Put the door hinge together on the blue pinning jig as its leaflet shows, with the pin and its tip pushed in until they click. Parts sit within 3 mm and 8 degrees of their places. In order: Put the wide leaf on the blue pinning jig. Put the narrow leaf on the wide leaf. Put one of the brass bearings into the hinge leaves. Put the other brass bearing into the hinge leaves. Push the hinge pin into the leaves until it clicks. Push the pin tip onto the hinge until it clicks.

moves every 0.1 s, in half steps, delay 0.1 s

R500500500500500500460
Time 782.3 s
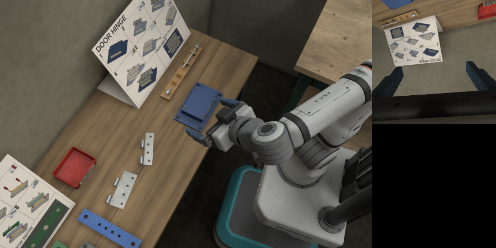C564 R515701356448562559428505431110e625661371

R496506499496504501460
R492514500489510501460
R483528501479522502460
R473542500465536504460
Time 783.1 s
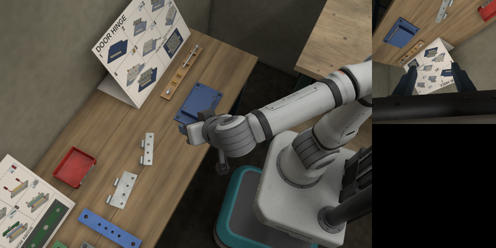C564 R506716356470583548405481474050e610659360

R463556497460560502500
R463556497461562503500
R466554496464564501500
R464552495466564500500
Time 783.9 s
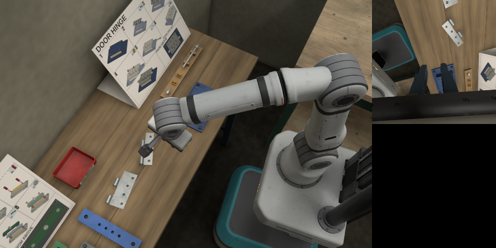C564 R490739355500599513429491570022e581662356

R464548495475566494500
R464546495475566492500
R462546494476568490500
R462548494476570488500
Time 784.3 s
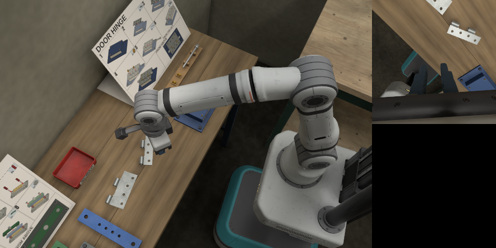C564 R482750353507599492471510595022e568666359

R462546494477570487500
R462546494478570485500
R461544496479570485500
R461544496480568483500
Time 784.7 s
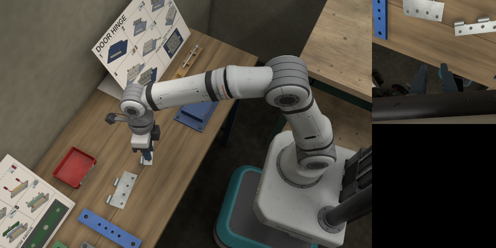C564 R474760353508596472524526594022e557672363

R461542496479568481500
R459542496479568479500
R459542496479568479500
R461542496479568479500
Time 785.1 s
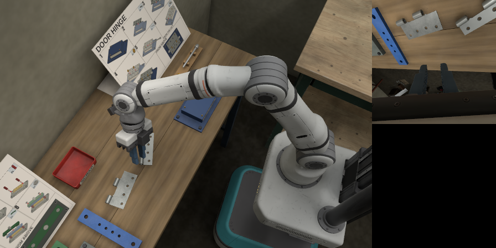C564 R466769352504589454569531565022e548678367

R459542498478568476500
R459544498477568474500
R459544498477566474500
R459540498477564474500
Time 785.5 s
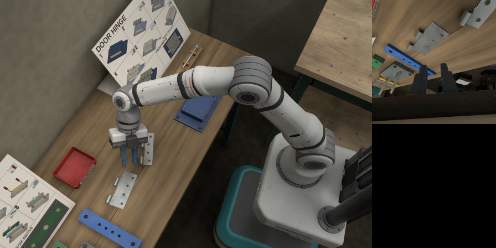C564 R457778351493580441596522519022e540684371

R460538500477562474500
R462538501478558476500
R471532499481548480500
R481520500486534485500
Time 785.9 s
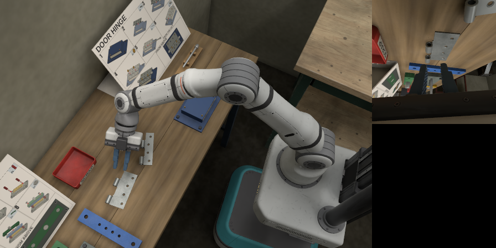C564 R449786351480572434597504476022e535690374

R489512501492518493500
hold
R500500500500502500500
hold
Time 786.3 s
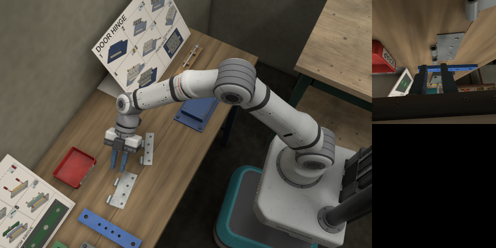C564 R448788351477570433595500467022e534691375

hold
R498504493
R496514486
R494526473
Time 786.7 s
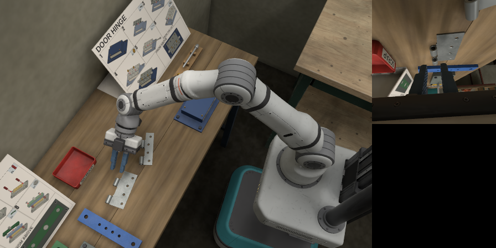C564 R447789350477571433595500467022e534691374

R488538463
R487542460
R490536470
R496526480500502500500
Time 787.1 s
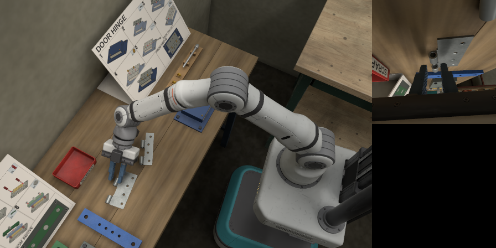C564 R445797343477571433595500468022e529696371

R497516489
R498510493
R499504497
hold
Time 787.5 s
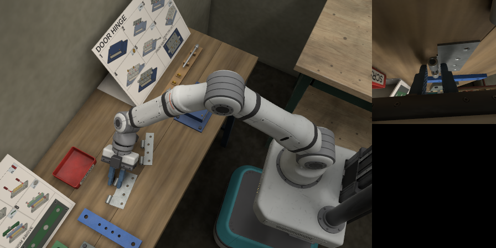C564 R444800341477571433594500467022e528697370

R502498501500500500478
hold
hold
R500500500
hold
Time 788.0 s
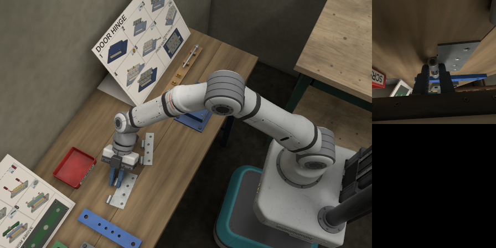C564 R445799341477571433594500467016e528697370

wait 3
R500490500
R500478500
R506458502500494500500
R515444507500484500500
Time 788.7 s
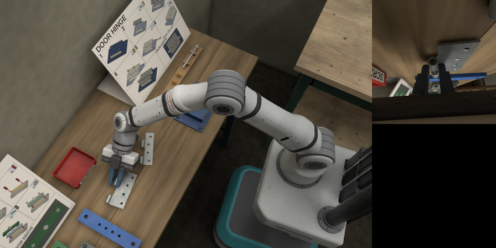C564 R445797341477571433594500467016e530695370

R531434516500466500500
R547434525500448500500
R562438536498432499500
R571444541498424499500
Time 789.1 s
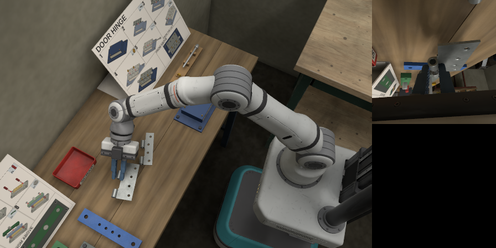C564 R452783345497571430600500495016e532693372

R575450548498420499500
R578454553498420499500
R580458558499420497500
R581464563501418498500
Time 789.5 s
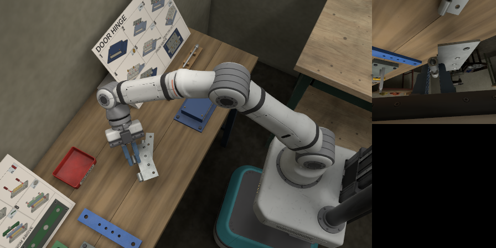C564 R468773355535571439587500550016e531694374

R577470568500418500500
R574476571499418497500
R573482575499420497500
R573488577501420498500
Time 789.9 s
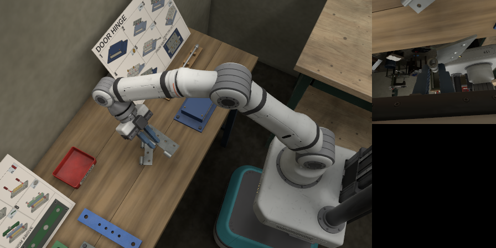C564 R484768370563571469544500590015e533692372

R569496580500418500500
R567506581500416500500
R564518578501418498500
R560526577501418498500
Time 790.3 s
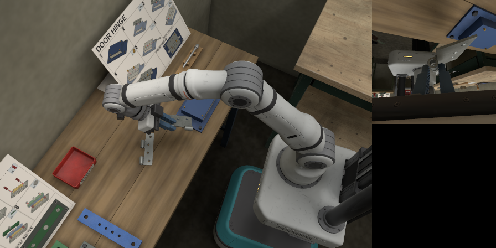C564 R498768387570571509487500599015e541683368

R555534573500418500500
R550540570500420500500
R544544566502422501500
R538544560500428500500
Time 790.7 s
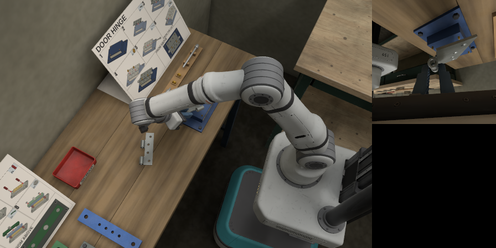C564 R509776402553571546435499576015e551675365

R527534542500444500500
R517522526500464500500
R507512511500482500500
R503504503
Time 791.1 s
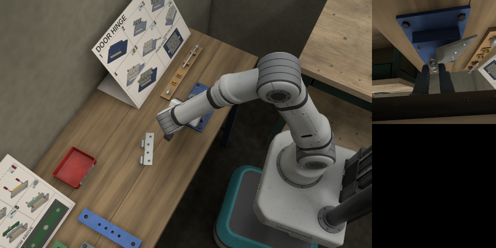C564 R514782410534571562413499549015e557672365

hold
hold
R501500503504500501500
R503500505507500504500
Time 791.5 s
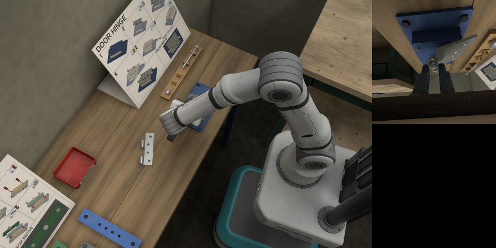C564 R515783410533570563412499548015e557672365

R505500506513500506500
R506500508518500510500
R507500511522502511500
R509500511524502512500
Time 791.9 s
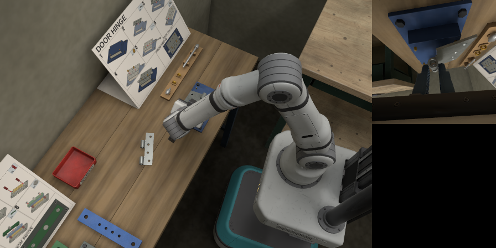C564 R516783412529564571413487548015e556672364

R509500511524502512500
R508500509522500511500
R506500508517500507500
R505500506510500503500
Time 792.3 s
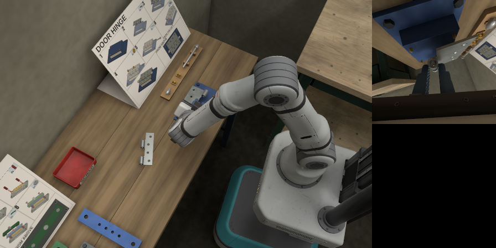C564 R517783414525555580415474545015e554673363

R501498503504502501500
hold
R501498498502500501500
hold
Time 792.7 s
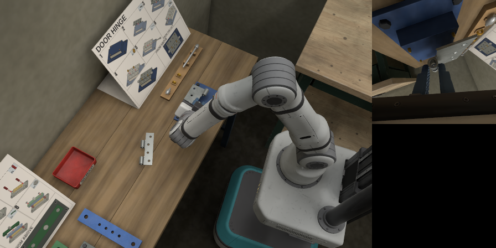C564 R517783414526554580415473545015e553674363

hold
R505502506
R507506513
R511512518
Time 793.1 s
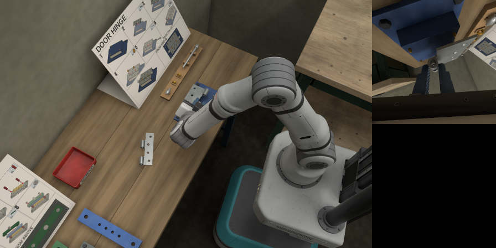C564 R518784415526554580415473545015e553674364

R511516520
R508516515
R505514506
R502514501
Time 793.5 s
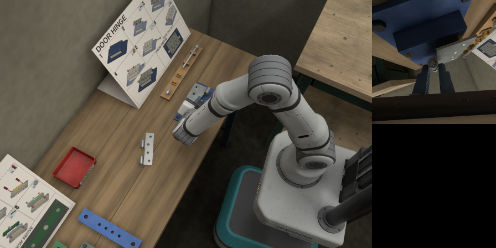C564 R520788418526554580415473545015e551675365

R500512500
R500510500
hold
R500502500
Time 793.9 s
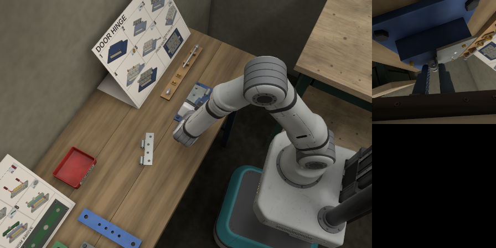C564 R520790418526553581415473545015e549677366

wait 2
R502502501500500500510
R502502501500500500507
hold
R500500500
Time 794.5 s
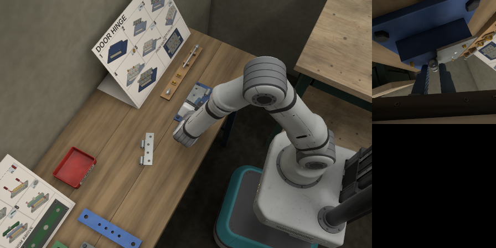C564 R520790418526553581415473545022e549677366

R500498500
R500488500
R499476497
R490464491498498499500
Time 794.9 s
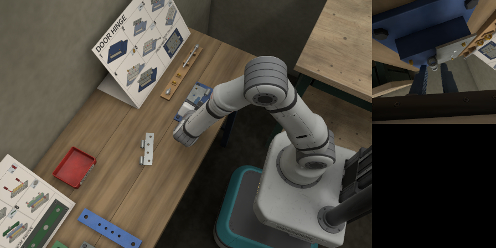C564 R520788418526553581415473545022e551676365

R475460478496494499500
R455468457492488498500
R437480441489484495500
R425492431488480492500
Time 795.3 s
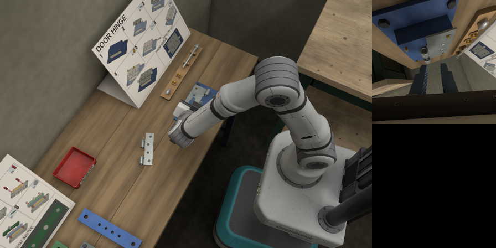C564 R511781410521557580411477540022e555673361

R422500428488480492500
R421502423488478492500
R417502422488478492500
R419502423490478491500
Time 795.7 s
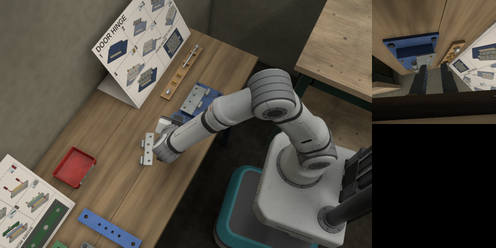C564 R494781394512563577405485527022e550676354

R421504425490478491500
R421506425490480491500
R422508426488480490500
R426516429490480491500
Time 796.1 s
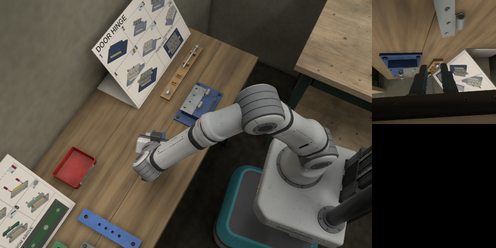C564 R477782378506567574401494513022e543682347

R434524436492480491500
R452526454494484494500
R471522472495490496500
R486512490
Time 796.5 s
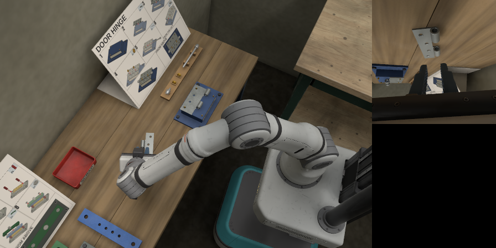C564 R467787368501570571400500502022e537688342

R495504496498498499500
hold
R502500501
hold
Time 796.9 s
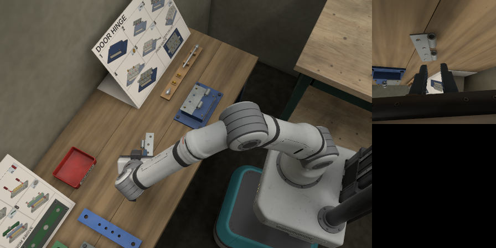C564 R466788367501571571400500501022e537688342

hold
R500504506
R500510515
R499522529
R500530540
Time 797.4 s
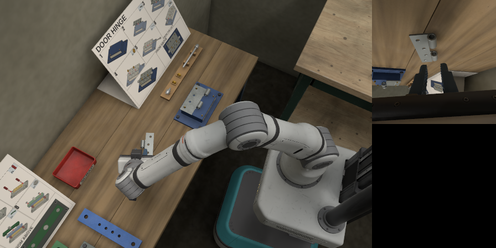C564 R466789369501571570400500501022e536689344

R500534540
R499530535
R500526527
R500522519
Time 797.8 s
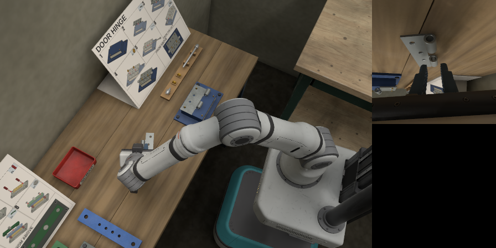C564 R466796377501571571400500501022e533692347

R501516511
R500508506
hold
R500500500
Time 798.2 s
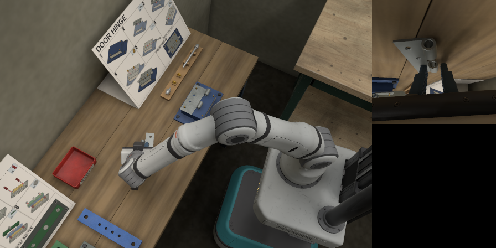C564 R466799379501571571400500501022e532693348

R500500500500500500478
hold
hold
hold
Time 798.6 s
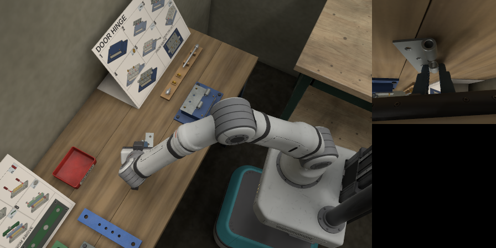C564 R466799380501571571400500501016e532693348

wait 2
R500490500
R500478500
R504458501500502500500
R511442505500504500500
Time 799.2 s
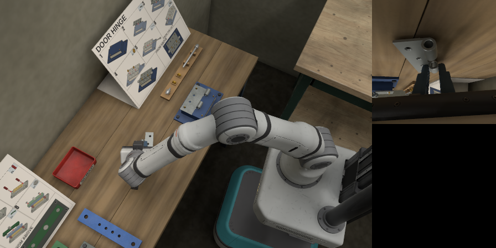C564 R466796380501571570400500501015e534690348

R525432514500510500500
R540432525500516500500
R558444537500518500500
R569462547500520500500
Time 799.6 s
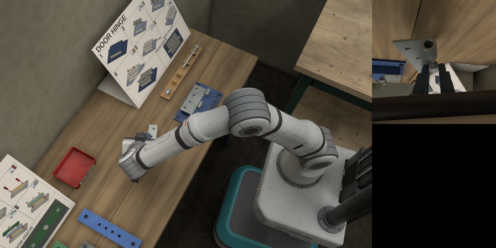C564 R472783383507571570400500510015e542682352

R578478551503522499500
R583490555501522498500
R584496553501522498500
R582498553500522500500
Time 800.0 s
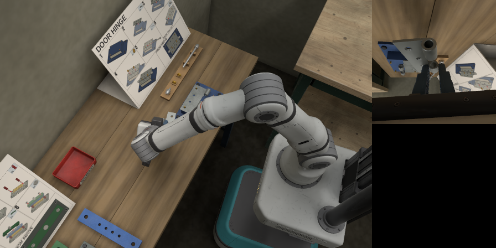C564 R489779394517571568403500525015e550676357

R582500553500522500500
R584504553500522500500
R579508550500520500500
R568514544501518498500
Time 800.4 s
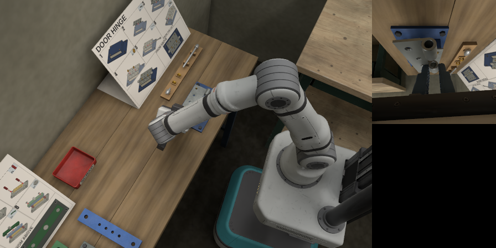C564 R506780406528571565408500540015e557672363

R551514532501514498500
R531512520500510500500
R516506509
hold
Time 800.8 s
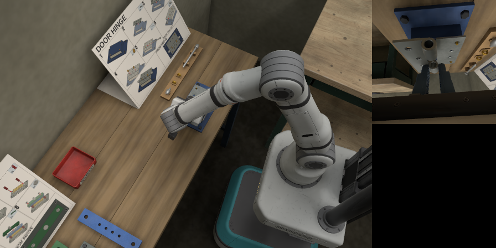C564 R516782412534571562412500548015e558671366

hold
hold
R505500506
R509500513
R513500525
